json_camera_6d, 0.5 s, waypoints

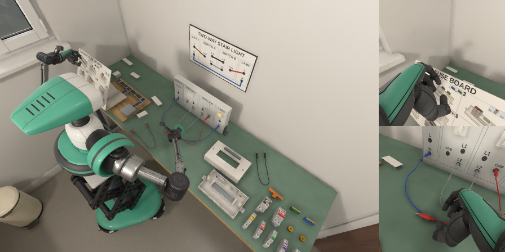R -110 45 1337, -39 33 86, 56 -66 50, 14, tips 18 27 107, 17 68 108, 6 44 74, -10 40 66, -21 39 59. L -692 -417 1287, 56 27 79, 21 87 -44, 13, tips 17 -27 106, 17 -67 107, 7 -43 74, -10 -40 66, -22 -39 60. Base. Camera 1146, 2 -59 -80
{"right": {"position": [-0.110, 0.045, 1.337], "rotation": [-0.731, -0.679, -0.070, 0.563, -0.657, 0.501], "gripper": 0.014, "thumb": [0.018, 0.027, 0.107], "index": [0.017, 0.068, 0.108], "middle": [0.006, 0.044, 0.074], "ring": [-0.010, 0.040, 0.066], "little": [-0.021, 0.039, 0.059]}, "left": {"position": [-0.692, -0.417, 1.287], "rotation": [0.804, -0.411, -0.430, 0.209, 0.872, -0.444], "gripper": 0.013, "thumb": [0.017, -0.027, 0.106], "index": [0.017, -0.067, 0.107], "middle": [0.007, -0.043, 0.074], "ring": [-0.010, -0.040, 0.066], "little": [-0.022, -0.039, 0.060]}, "base": [0.000, 0.000, 0.000]}

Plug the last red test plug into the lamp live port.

{"right": {"position": [-0.139, 0.052, 1.380], "rotation": [-0.738, -0.670, -0.077, 0.551, -0.664, 0.506], "gripper": 0.014, "thumb": [0.018, 0.026, 0.108], "index": [0.017, 0.067, 0.108], "middle": [0.006, 0.044, 0.074], "ring": [-0.010, 0.040, 0.065], "little": [-0.021, 0.039, 0.059]}, "left": {"position": [-0.692, -0.417, 1.287], "rotation": [0.804, -0.411, -0.430, 0.209, 0.871, -0.444], "gripper": 0.013, "thumb": [0.017, -0.027, 0.106], "index": [0.017, -0.068, 0.107], "middle": [0.007, -0.043, 0.074], "ring": [-0.010, -0.040, 0.066], "little": [-0.021, -0.039, 0.060]}, "base": [0.000, 0.000, 0.000]}
